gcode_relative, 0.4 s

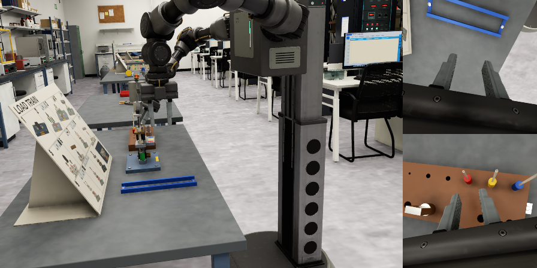R 518 -447 842, 55 16 -82, 28 -96 0, 30. L 499 263 991, 0 0 -100, -100 2 0, 42. Base. Camera 623 1394 1242, -21 -94 -25, -97 23 -5

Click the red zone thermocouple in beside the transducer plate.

T1 G91 G1 X6.1 Y1.6 Z-7.2
